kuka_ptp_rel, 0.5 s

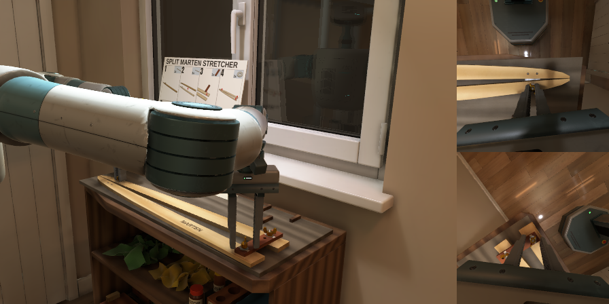R joints 72 81 -79 117 -96 85 168, 462 -487 52, 0 0 -100, -75 66 0, 39. L joints 82 33 -90 116 -98 89 -90, 517 112 41, 0 0 -100, -12 99 0, 12. Torso joints 711. Base. Camera -118 -1000 453, 69 68 -25, 70 -71 1

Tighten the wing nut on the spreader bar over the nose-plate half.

R: PTP_REL {A1 1.59, A2 -0.01, A3 -1.77, A4 -0.07, A5 0.25, A6 -0.15, A7 -41.13}
L: GRIP(0.0)
